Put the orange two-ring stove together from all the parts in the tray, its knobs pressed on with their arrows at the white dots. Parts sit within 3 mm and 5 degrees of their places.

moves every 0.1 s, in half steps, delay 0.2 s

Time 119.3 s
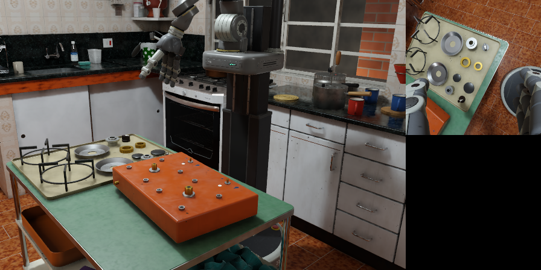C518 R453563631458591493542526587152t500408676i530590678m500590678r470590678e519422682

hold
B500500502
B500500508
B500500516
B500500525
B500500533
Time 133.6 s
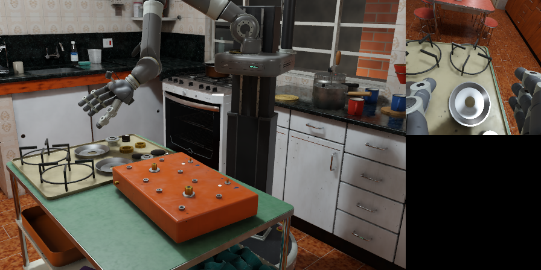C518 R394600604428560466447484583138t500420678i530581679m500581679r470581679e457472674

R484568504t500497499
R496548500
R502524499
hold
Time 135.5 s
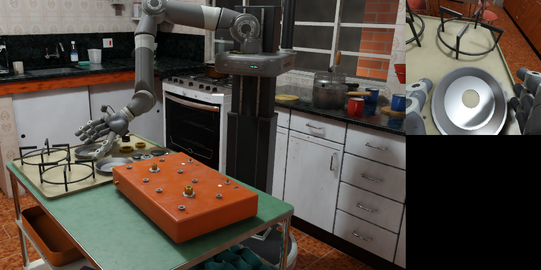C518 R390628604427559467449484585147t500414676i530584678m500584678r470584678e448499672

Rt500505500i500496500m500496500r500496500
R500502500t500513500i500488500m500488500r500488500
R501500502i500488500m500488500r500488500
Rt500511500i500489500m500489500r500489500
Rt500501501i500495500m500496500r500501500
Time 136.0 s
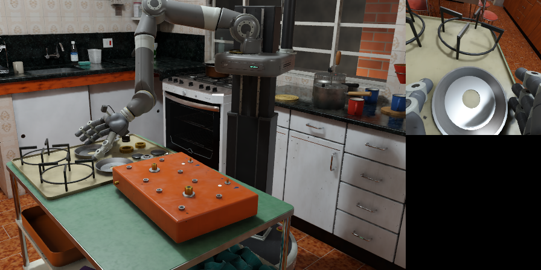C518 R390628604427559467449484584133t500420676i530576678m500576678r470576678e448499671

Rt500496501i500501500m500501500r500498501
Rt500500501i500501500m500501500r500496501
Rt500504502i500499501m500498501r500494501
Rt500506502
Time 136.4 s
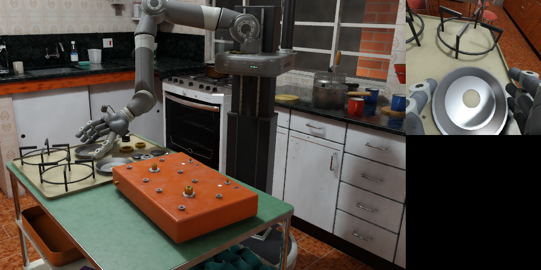C518 R390628604426559468449483584126t500421676i530570678m500571678r470575678e448499671

Rt500509501i500494500m500494500r500492500
R500496500
R500478500
R502456495t500508500i500497500m500497500r500489501
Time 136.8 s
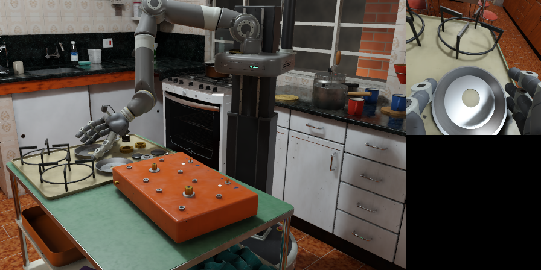C518 R390628604427559467449483584120t500423677i530567679m500567679r470573678e448498671

R518440475500496500500i500497500m500497500r500488501
R539434452500494500500t500508501e517444484
R555450434500492500500
R563470422500488500500
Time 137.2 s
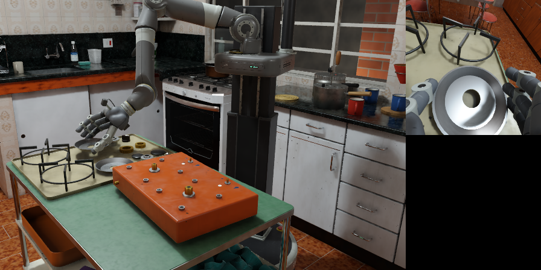C518 R393618601427559466447483583116t500424676i530563678m500563678r470574677e451488669

R566478419502488499500t500506501i500501500m500501500r500490502
R568480418500488500500t500504501m500502500r500491502
R568480418500488500500t500503501i500502500r500492502
R568480418500488500500t500503500i500502500m500502500r500492501
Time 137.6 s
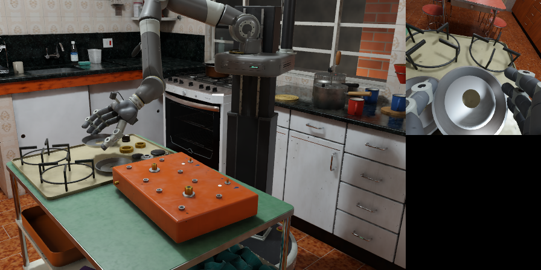C518 R407610583430560461441483579116t500423676i530563678m500563678r470573677e454484659

R567478416500488500500t500503500i500502500e516492450
R568480418500488500500t500504501e516494455
R569480420499488498500t500506501i500500499e521492450
R569480420499488498500t500507501i500499500m500499500e525490449
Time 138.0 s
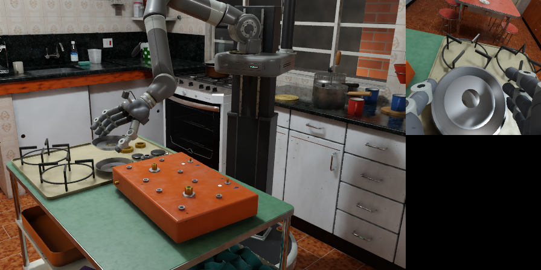C518 R420607568433560455435483574119t500422676i530564678m500564678r470572677e456482650

R568478418500488500500t500509501r500492501e526492448
R568478418500488500500t500507501e527494450
R566478419500488500500e528494452
R566478419500488500500t500505501e528496452
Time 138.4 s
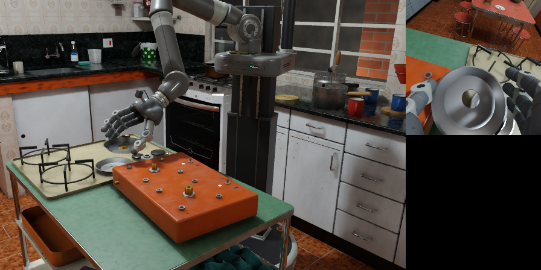C518 R437602547439560449428483567117t500423676i530564678m500564678r470573677e463480636

R568480418502488499500t500504501i500501500m500501500r500492501e530496451
R570480417501488497500e532498452
R568478418499488498500t500503501e533500454
R567478421500488500500t500504501e534502456
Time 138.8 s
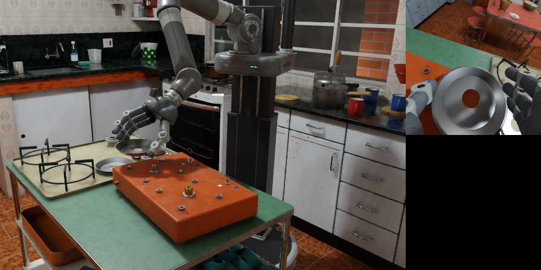C518 R452597529444561444422483560118t500423675i530564678m500564678r470573677e470479625

R569480420500488500500t500505501
R570480417499486498500t500506501
R568478418499486498500t500507501i500499500m500499500r500492501
R567478421500488500500e535510460
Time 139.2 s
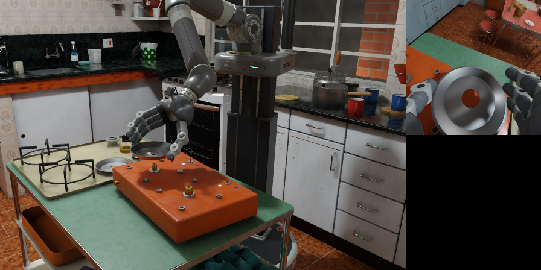C518 R465593513448561440417483554119t500422675i530564678m500564678r470573677e476480617

R567486421500488500500e535520458
R566498419499488498500e536528455
R560524426499490498500t500505501e534544451
R551548440500490500500t500504501i500501500m500501500e529560454
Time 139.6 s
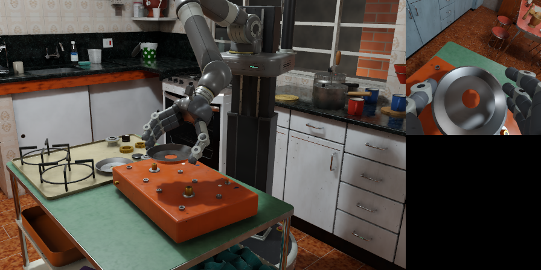C518 R482589492455561435412483544118t500423675i530564678m500564678r470573677e486484605

R531558466r500492502e517558467
R512550487t500503501e504546483
R500528500i500501500r500493501e498524494
R499510503t500506501i500499500r500492501
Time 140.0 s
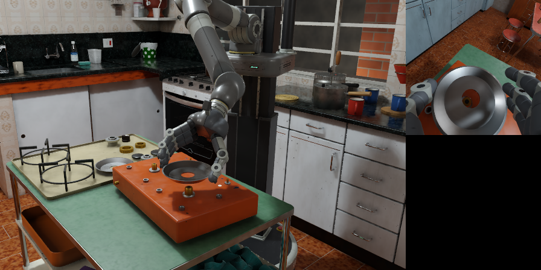C518 R491599481459562433410483540119t500422675i530564678m500564678r470573677e490495598

Rt500509502m500498500r500491501
Rt500510502i500498500
hold
Rt500508501i500499500
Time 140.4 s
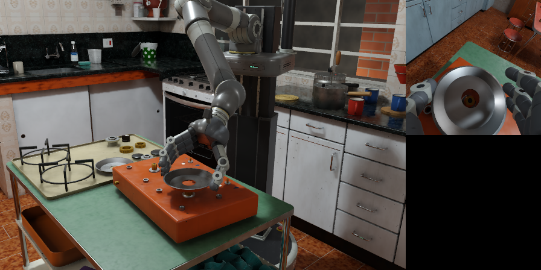C518 R491602481459561432410484540118t500422676i530564678m500564678r470572677e490496597

R498498501t500506501i500501500m500501500r500491501
R496498502t500504501r500492501
Ri500502500m500502500
Rt500503500
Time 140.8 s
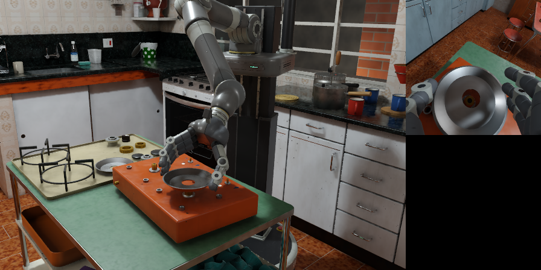C518 R491602481459561432410484540117t500423676i530563678m500563678r470573677e490496598

Rr500493501
Rt500504501r500492501
R502504499t500506501
R502510499497500499500i500499500m500499500
R503518501t500507501r500492501
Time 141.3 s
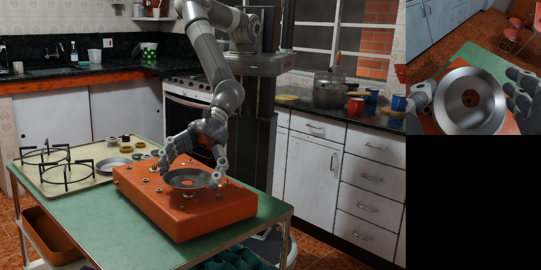C518 R491602481459561432410484540119t500422675i530565678m500564678r470572677e490496598

R501526502t500508501r500491501
R500528500
R500524500t500506501
R501518502t500505501r500492501
